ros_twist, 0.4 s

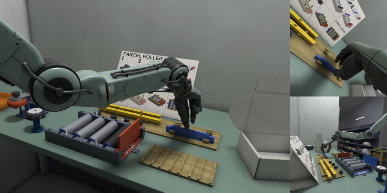R 782 -289 896, 10 -23 -97, 99 12 7, 24, tips 19 35 148, 31 77 150, 8 77 150, -13 48 79. Camera 15 -529 1283, 81 46 -35, 51 -86 6

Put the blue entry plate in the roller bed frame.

twist: {linear: {x: 0.008, y: -0.013, z: -0.051}, angular: {x: 0.00, y: 0.00, z: 0.00}}
gripper: {position: 0.024}
thumb: {thumb_x: 0.000, thumb_y: 0.000, thumb_z: 0.000}
index: {index_x: 0.000, index_y: 0.000, index_z: 0.000}
middle: {middle_x: 0.000, middle_y: 0.000, middle_z: 0.000}
ring: {ring_x: 0.000, ring_y: 0.000, ring_z: 0.000}
